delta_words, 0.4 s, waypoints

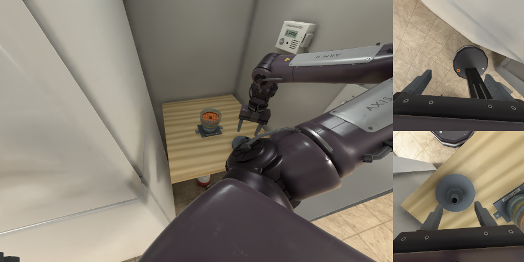R 235 423 429, -1 100 0, -94 0 35, 66. L -305 261 -45, 0 100 0, 72 0 70, 110. Base. Head -54 45. Camera 529, 0 70 71, 100 0 0

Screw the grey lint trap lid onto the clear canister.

R right 8 down 24 near 5 ccw 17 open 1 L right 0 B500500500 E500500
